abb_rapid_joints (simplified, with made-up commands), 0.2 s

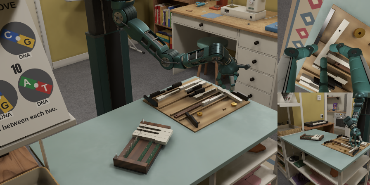R joints -15 49 68 46 -94 121, 600 246 66, 3 16 -99, -6 -98 -16, 33, tips 0 -24 152, 21 12 153, -22 13 153. Torso joints 538. Base. Camera 1479 -984 836, -71 53 -47, 62 78 -6
MoveAbsJ [-15.3,48.6,68.1,45.8,-93.6,121.4], v10, fine, tool0;
g_MoveTo 33.1;
Set_thumb [0.0,-24.2,152.3];
Set_index [21.4,12.4,152.7];
Set_middle [-22.2,12.8,153.1];
Set_torso [538.1];
Set_base [0.0,0.0,0.0];

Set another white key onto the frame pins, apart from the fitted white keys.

MoveAbsJ [-15.3,48.7,67.8,45.8,-93.6,121.5], v10, fine, tool0;
g_MoveTo 32.4;
Set_thumb [0.0,-24.1,152.4];
Set_index [20.6,12.5,152.6];
Set_middle [-21.2,12.8,152.4];
